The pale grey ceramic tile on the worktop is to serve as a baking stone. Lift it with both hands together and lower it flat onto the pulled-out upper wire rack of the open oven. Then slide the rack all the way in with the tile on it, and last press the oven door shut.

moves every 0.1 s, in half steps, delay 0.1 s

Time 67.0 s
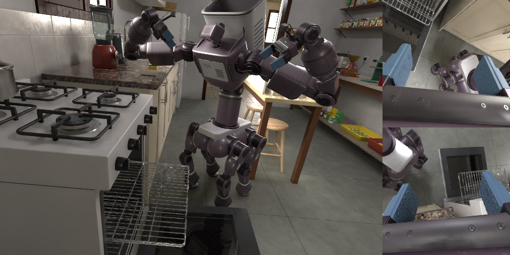C523 R474512562570565472494465406094e405534634 L580519491426567507482470594094e668551511

hold
R503490502e503500495 L502492501499500502500
R506472506499500502500e513494489 L504474505e494494490
R508452507496500502500e525480489 L506456506498500503500e492482482
R507442504496500502500e530470492 L506446506e493468480
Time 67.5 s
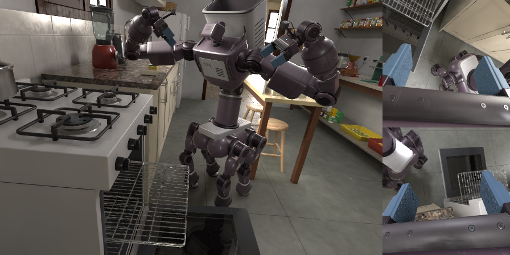C523 R475506563570565471495464407094e407532632 L580513492425566506483471594094e667550509

R502446501e531470495 L503448502e495458481
R496458495503500499500e532474498 L497456498e495458481
R495476492e532480505 L494470494501500498500e495466488
R495494492504500498500e526496506 L494488494502500497500e493480491
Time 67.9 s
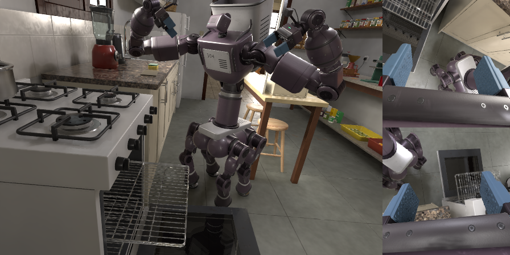C523 R475497563570566471495464407094e414526632 L580504492425566507483471594094e666542506

R494506494e515508502 L496500495e494496494
hold
hold
hold
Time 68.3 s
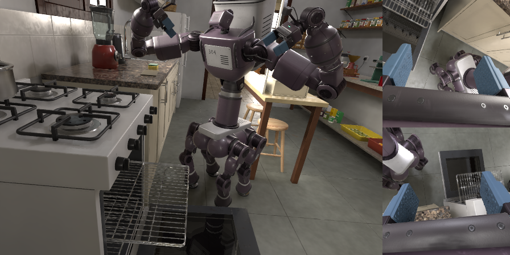C523 R474498562571565472494466406094e415527632 L579504491426567507482470594094e665541505

R502494504501502503500 L498500503
R497500501505504503500 L487506502502500501500
R495502501509508505500 L477510503503502502500
R494500506512512507500 L473512507502502504500
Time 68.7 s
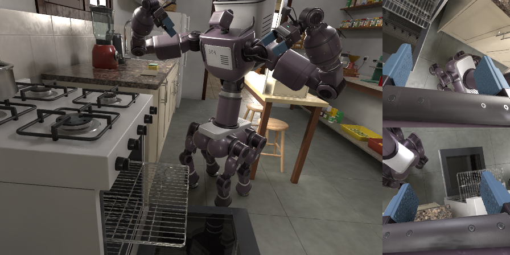C523 R473498562568567472492468405094e415525633 L577505492426566508483469594094e665541505

R493500508514516511500 L463516508504502505500
R489502507520518514500 L453522509506504506500
R486504508521522515500 L443526510509506505500
R483502509523524516500 L437528512509506505500
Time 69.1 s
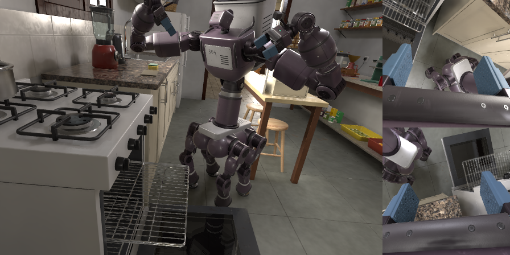C523 R471498564558577473482480404094e414518635 L568510493424563513486465593094e663541503

R483502513524526519500 L434526514509506505500
R481502512524528519500 L434526514509506505500
R483504513523528516500 L434526514507508504500
R481506512521528515500 L432524516507508504500
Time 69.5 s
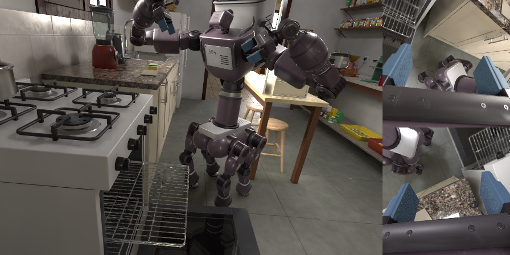C523 R468499566543587478465493406094e413509638 L554515496423560520492459591094e659539497

R481506512521528515500 L432522516508506502500
R483506513523528516500 L432522516508506502500
R485506514523530516500 L434520517508506502500
R483506513521530515500e502454515 L433518518508506502500
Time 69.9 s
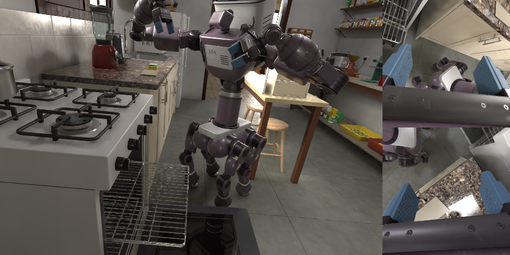C523 R464501569529594485447503415094e413502639 L539520500423558528497454589094e653532489

R482506515520530514500e505446524 L434516521506504501500e465444458
R483506518520530514500e506452522 L435514524506504501500e460434458
R484508519520530514500e507454520 L437512528504504500500e455432459
R483510518518530513500e508458518 L438510526505504499500
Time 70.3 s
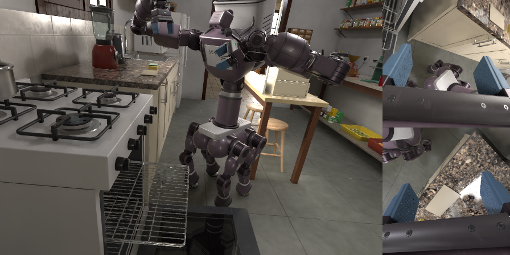C523 R461502572517598494429508430094e414492643 L526523505424556533500450586094e644519480

R484508519516530512500e505472515 L443508529
R484508519514528511500e505478512 L448506529503502499500e433504465
R486510520514528511500e509468517 L447504534504502498500e422542463
R484512523516532512500e508470521 L443506538
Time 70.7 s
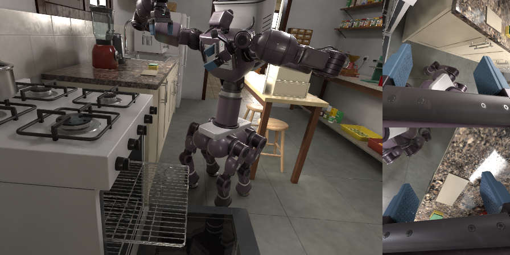C523 R458504576509600503416509447094e416485647 L514525511426556535501447585094e631518472

R482512526516534512500e505482519 L440504541502500497500
R483512529514534511500e503490518 L443506545503500495500
R482514531513534510500 L443506545501500494500
R482514531511536509500 L445506546500500496500
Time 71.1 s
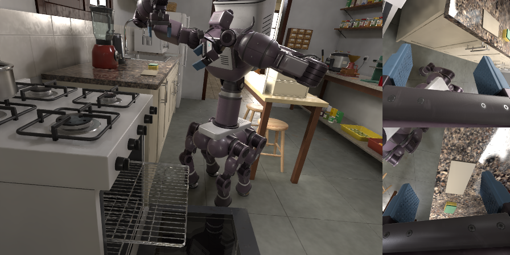C523 R454507582503599513405507470094e417482651 L502527520428558536499446584094e610525466

R481516535509538508500 L447504550500498496500
R480518537509538508500 L448506548500498496500
R479518539507538509500 L448506548499498495500
R479520539505538508500 L448506548499498495500
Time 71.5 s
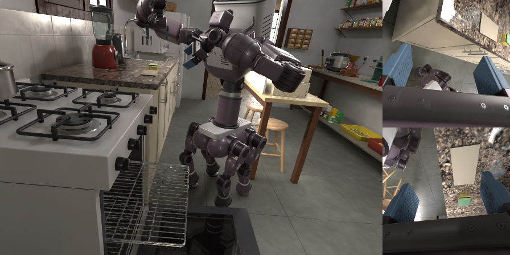C523 R450510589501598519400502498094e418482659 L491528530429561535496446584094e589531465

R478522541504538505500 L449506551499498495500
R478522541502538504500 L450508549499498495500e408506513
R478522541501538503500 L450508549499498495500e411502517
R479524543499538502500 L449504551499498495500e412502522
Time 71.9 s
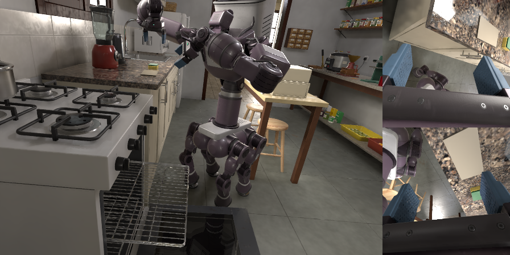C523 R446515598503598520403498525094e421482670 L480529540431564534492447585094e569533468

R476526544497540501500 L450504552499498495500e412502527
R476528544495540501500 L451506550499496495500e415500529
R476530544493538500500 L451508550499496495500e419500531
R478530545491538499500 L450504552499498495500e421496535
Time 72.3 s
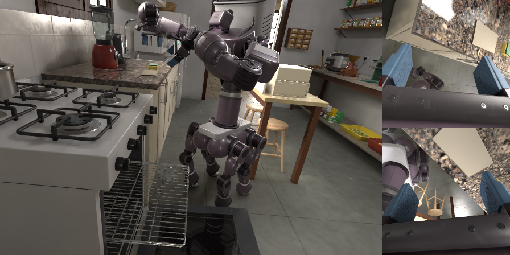C523 R441521607508598515414499552094e427482685 L470531550433567532488448585094e551533474

R477528547491538499500 L452502553498498496500e424494538
R479530548489538498500 L454504554498496496500e427492540
R479532548487536499500 L454506554499496495500
R478532549487536499500 L454504554497496493500
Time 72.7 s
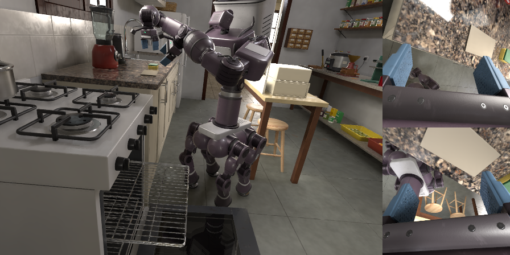C523 R437527616512599505432504573094e439479700 L460532562435570529484450585094e536531482

R479532550486536501500 L454502554497496493500
R479532550484536500500 L454504554499496495500
R480532553484536500500 L454504554499496495500
R482532554482534499500 L455504557499498495500
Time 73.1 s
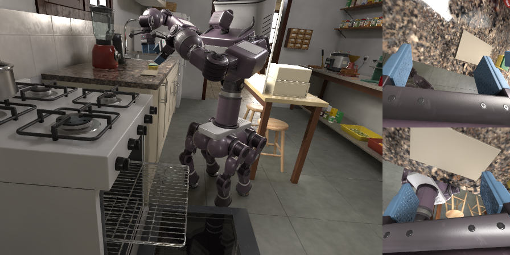C523 R432534627511599491453513587094e453474712 L450532573438574526480452585094e523529493

R483532555481534500500 L455504557497498493500
R483532555481534500500 L454504554497496493500
R485530552479532499500 L456504551498496496500
R486528547480530498500e558496528 L458504547498498496500e463480550
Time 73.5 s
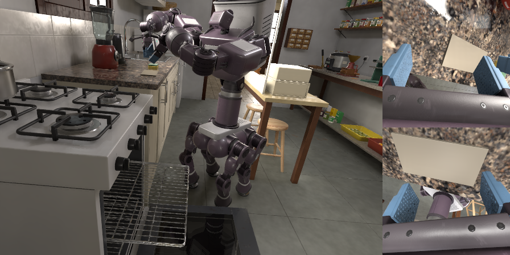C523 R429541638507597475475526593094e468469719 L440533584441577524476455586094e512526504

R490524541484526500500e547502523 L463504539498498496500
R492520533487520499500 L470502531
R497516524489514498500 L478502522498498499500
R498510515494510499500 L485502514
